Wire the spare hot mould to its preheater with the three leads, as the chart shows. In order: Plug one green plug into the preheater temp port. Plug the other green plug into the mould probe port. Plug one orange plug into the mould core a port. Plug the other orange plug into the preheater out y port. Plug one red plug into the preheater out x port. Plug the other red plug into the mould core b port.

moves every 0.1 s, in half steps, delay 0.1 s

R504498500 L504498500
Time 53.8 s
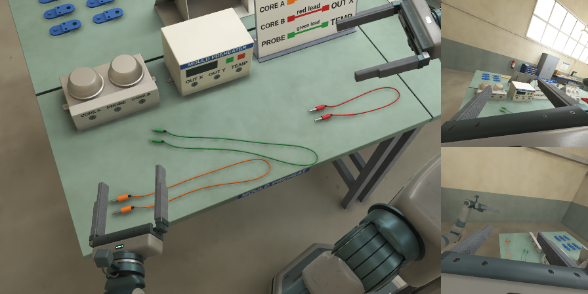C559 R570671410405529486485499599128e643697490 L461708354493507600590456509128e506775267

B501505500
B504517500
B508532500
B510543501
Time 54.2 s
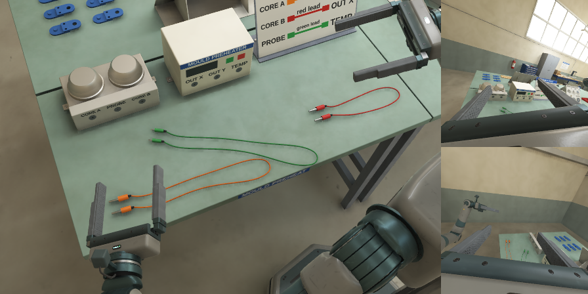C559 R568670409405529486485499599128e640697488 L458707353493507599590457509128e503775266

L486506491 B511547501
B510543501
B508532500
B504516500
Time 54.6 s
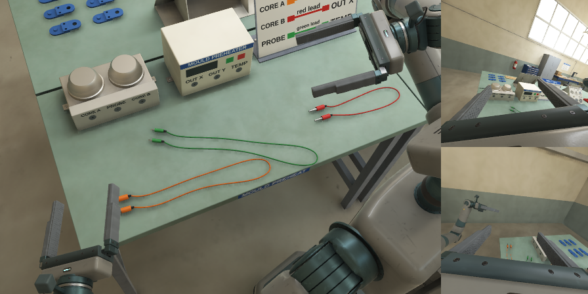C559 R546671399406530486485499599128e622697480 L437709342493507600589456509128e485775257

hold
hold
hold
hold
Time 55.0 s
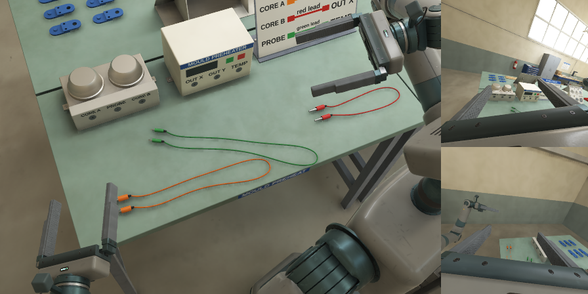C559 R548670400405529486485499599128e620698479 L438707343493507599590457509128e481774255

hold
hold
hold
hold
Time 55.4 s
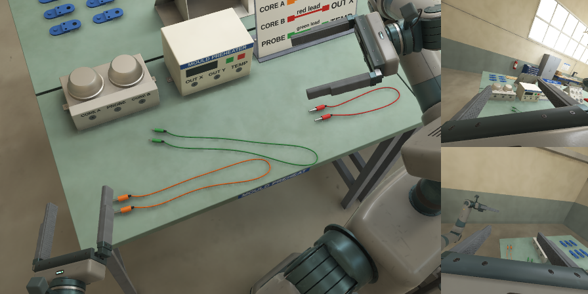C559 R545671399406530486485499599128e618697478 L436708342493507600589456509128e482775255

hold
hold
hold
L504516525496494500460
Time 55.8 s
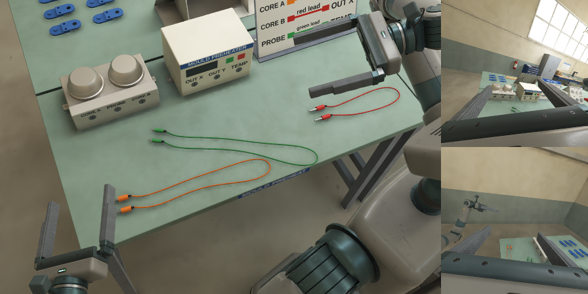C559 R546670399405529486485499599128e618697478 L437708342493507600589456509128e482775255

L508536554490486498460
L511558587483478498460
L511572605480474497462
L512582615478472496500
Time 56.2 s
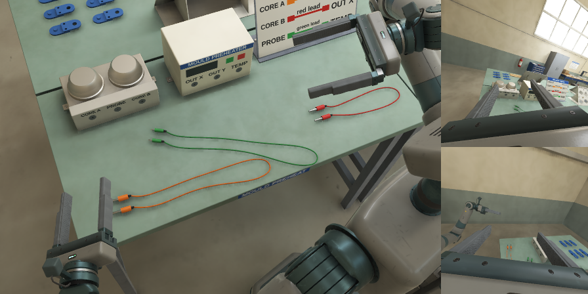C559 R546670399405529486485499599128e618697478 L437714351485513598588456519088e482776255

L514586619478470496500
L512588620478470496500e473486525
L511586618478468496500e459486548
L507586618478468496500e452488572
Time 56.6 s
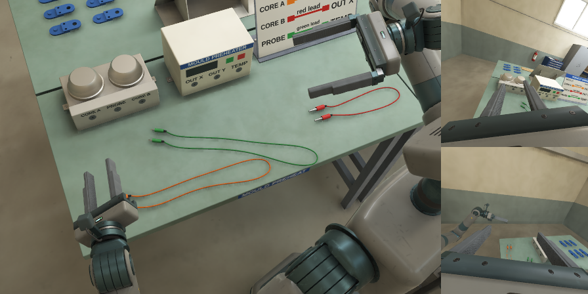C559 R546670399405529486485499599128e618697478 L438729370471527592582458539050e481774256

L503584620478468496500e448496601
L507584618478470496500e454510629
L515584616478470496500
L533584611476470497500
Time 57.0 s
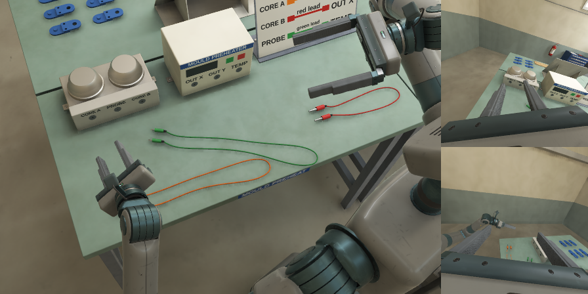C559 R546670399405529486485499599128e618697478 L439743389457539581573462557050e473774270

L546586607476468497500
L552586606475468495500
L553582603477470494500e506518665
L549572592479474495500e474464619
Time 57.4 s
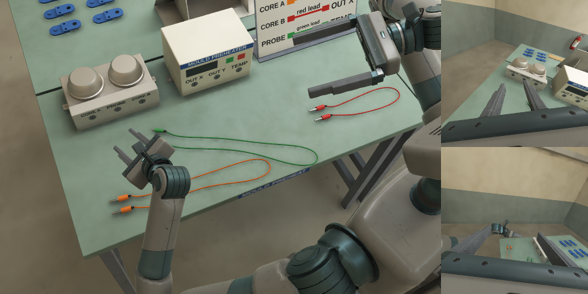C559 R546670399405529486485499599128e618697478 L445758407445550567560469573050e472780297

L541560576483478498500e445418578
L531554560486480498500e438400559
L530558559485480497500e450402573
L537570568482476496500e469414606
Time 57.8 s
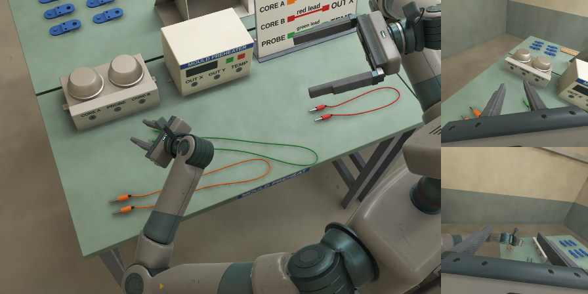C559 R546670399405529486485499599128e618697478 L451768420438557554550476583050e467772313

L548580581479474495500e497436639
L555588589477472494500e521452658
L558590591475470495500e538456665
L558592591475470495500e549450666
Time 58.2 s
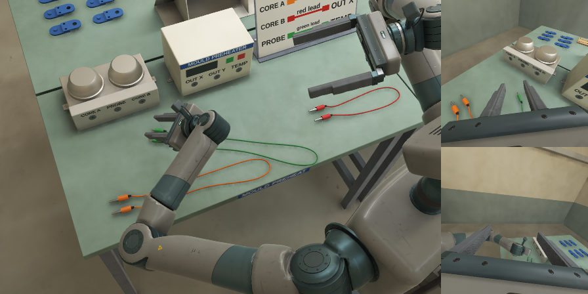C559 R546671399405529486485499599128e618697478 L459782433433564537536485592050e464761333

L548590581475470495500e554448652
L533586564479474495500e553452628
L518572543484478495500e541460593
L507546521489486497500e525468557
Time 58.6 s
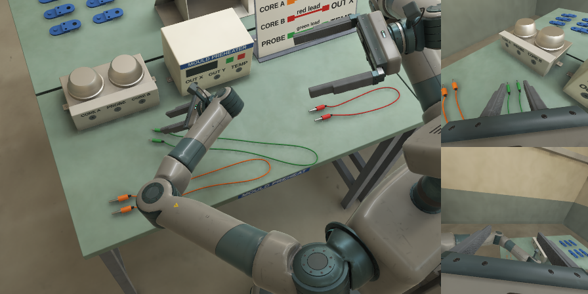C559 R546671400405529486485499599128e618697478 L466797446429569516520497598050e473753357

L500522509e510476529
hold
hold
L501500497
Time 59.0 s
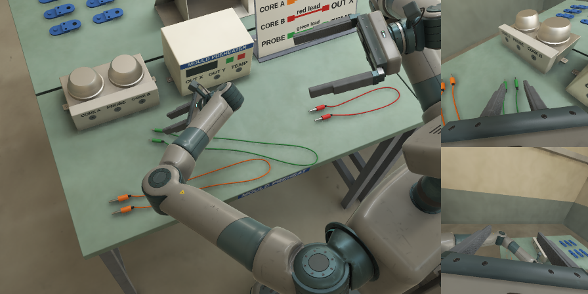C559 R546670399405529486485499599128e618697478 L466801448429570511515500599050e476749365

hold
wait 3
L503496496
hold
hold
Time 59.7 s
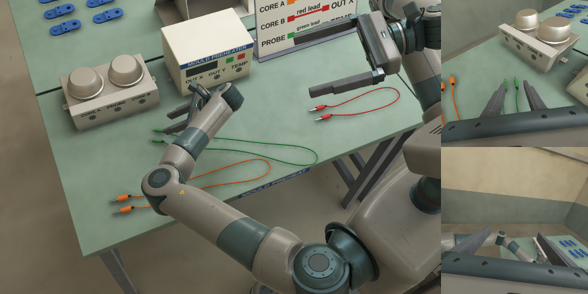C559 R546670399405529486485499599128e618697478 L466801448430570511516500599050e475749364

hold
L484520504500498500476e501490506
L466544508500496500500e502480512
L456562511500494500500e503472519
L458564510e504470521
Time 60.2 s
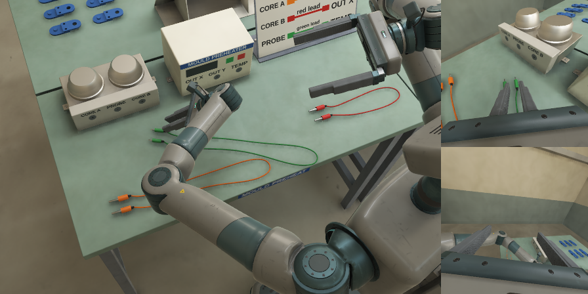C559 R546670399405529486485499599128e618697478 L464804448430570510515500599026e475747365

L470546507e505478518
L483526502502498499500
L493510499
L499504498502500499500
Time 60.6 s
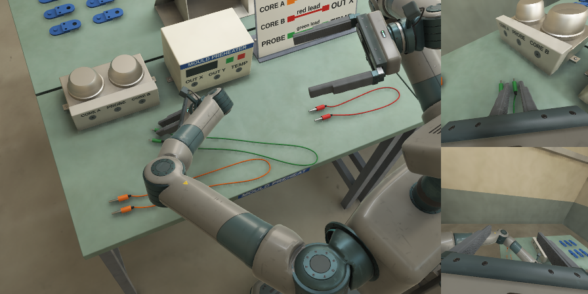C559 R546670400405529486485499599128e618697478 L458813450429570509512500599026e476744368

hold
L501500497500500500491
L501498497
L501498497500500500483
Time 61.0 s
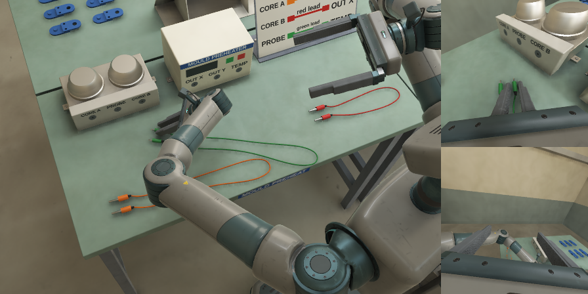C559 R546670399405529486485499599128e618697478 L458814450429570509512500599017e476744368

hold
hold
hold
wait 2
L507466501500510500500
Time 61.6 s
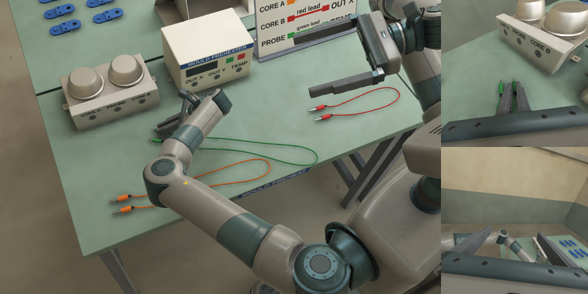C559 R546670399405529486485499599128e618697478 L458814450429570509512500599011e476744367

L516436505500520500500
L541414519500534500500
L568414532500542500500
L599436548500544500500
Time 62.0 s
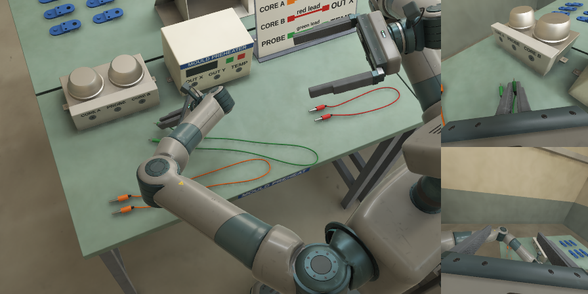C559 R546670399405529486485499599128e618697478 L462805452431570517524500597011e473739365

L617460561500544500500
L632482569500544500500e536492549
L636490572500544500500e540492551
L638494571500542500500
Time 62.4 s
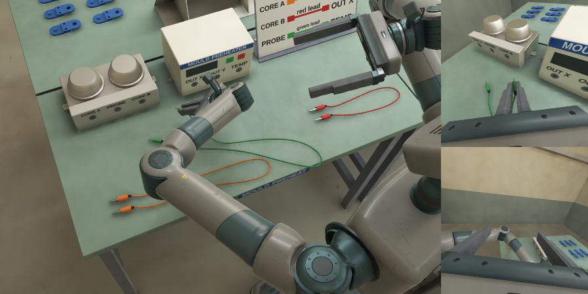C559 R546670399405529486485499599128e618697478 L480798462437570534547500588011e474735369

L638496571500542500500
L639496570502542499500
L639496570502544499500
L639496570502544499500e552498549
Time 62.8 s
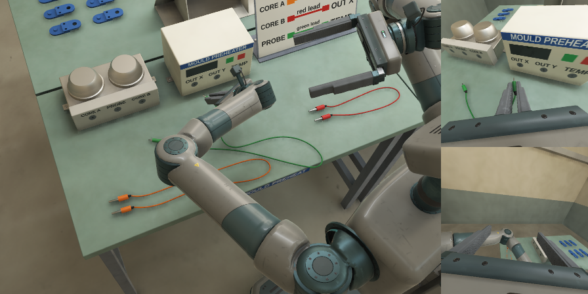C559 R546670399405529486485499599128e618697478 L502798473446570547566500575011e482735378

L638498571500544500500e554496549
L629500571500542500500e556496548
L615506571500542500500e552502541
L580516572502540499500e539508527
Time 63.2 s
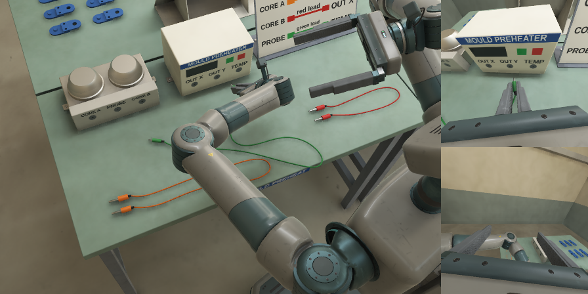C559 R546670400405529486485499599128e618697478 L524798485459570558582501557011e491734386

L540526569502534499500
L509524556502522499500
L492516542502512499500
L490506525
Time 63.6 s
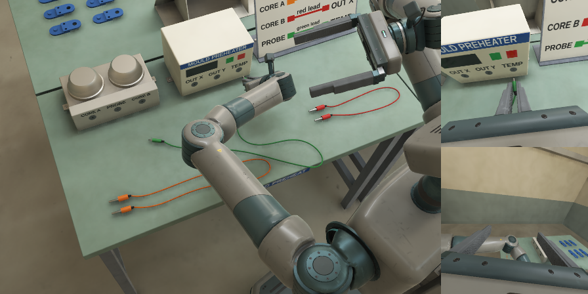C559 R546670400405529486485499599128e618697478 L531802496470570564591500543011e497736390

L493500513
hold
hold
hold
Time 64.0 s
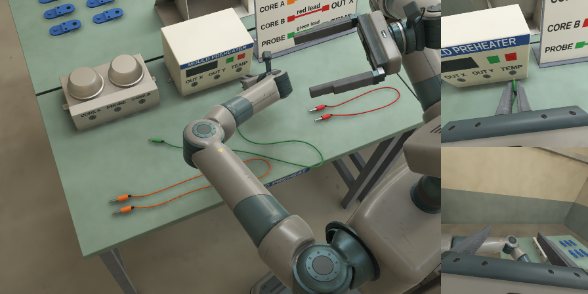C559 R547670400405529486485499599128e618697478 L530803499471570565591500541011e498736390

hold
hold
hold
L498496496
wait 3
L497496499
L496496502
L495498507
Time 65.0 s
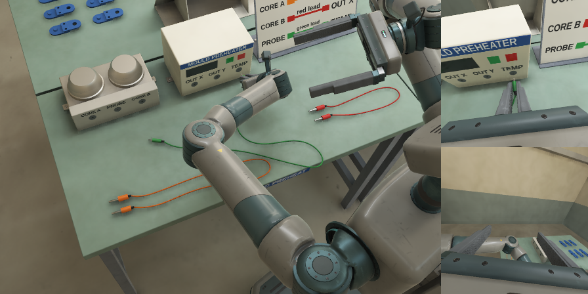C559 R546670400405529486485499599128e618697478 L530802499471570565591500541011e497736390

L496498509
L494498510
L494498510
L493496508
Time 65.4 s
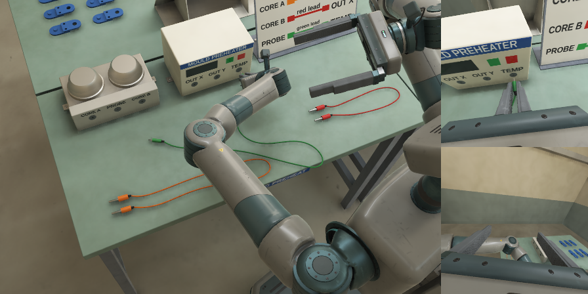C559 R546670400405529486485499599128e618697478 L529803500471570565591500541011e498736390

L494496510
L494496510
L494498510
L494498510
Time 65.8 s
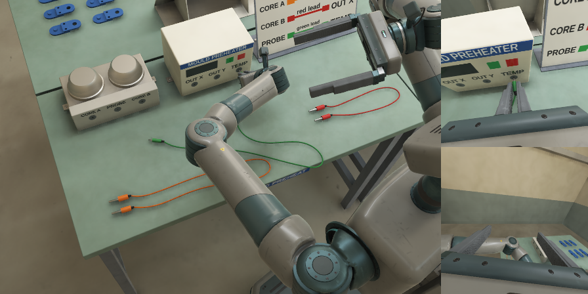C559 R546670400405529486485499599128e618697478 L528802503471570565591500541011e499736391

L493498508
L492496511
L492496511
L491496514
